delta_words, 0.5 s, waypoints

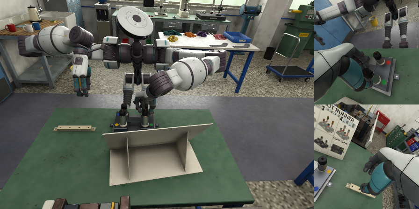R -326 474 751, 0 100 0, -2 0 -100, 40, tips 21 28 154, 34 87 155, 9 88 154. L -25 571 726, 2 100 0, 71 -1 -71, 39, tips 22 -28 153, 33 -88 154, 9 -88 155. Base. Camera 717, 4 58 81, 100 -6 0

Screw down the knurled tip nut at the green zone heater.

R left 1 up 1 away 1 tipaway 0 close 1t499500499i500500500m500500500 L right 1 up 1 away 1 tipnear 1 ccw 58 tipleft 1 open 1t500500500i500500500m500500500 B500500500
